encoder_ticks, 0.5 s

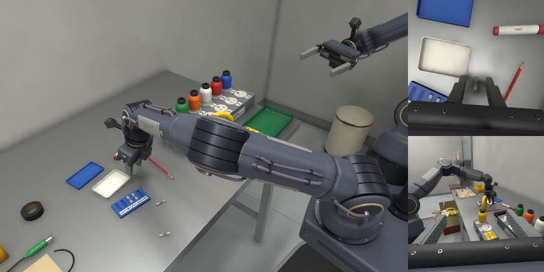R joints 9 2 -6 125 67 77 47, 356 -96 294, 18 98 -12, 98 -17 7, 110. L joints 45 50 43 69 -61 59 28, 597 459 39, 25 10 -96, 38 -93 0, 35. Torso joints 503. Camera -34 728 674, 58 -52 -62, -67 -74 0
2151,2074,1985,3467,2807,2922,2581,110,2566,2614,2540,2832,1349,2719,2362,35,503

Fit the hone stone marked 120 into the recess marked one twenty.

2151,2074,1985,3467,2807,2922,2581,110,2565,2620,2538,2834,1344,2709,2353,32,503
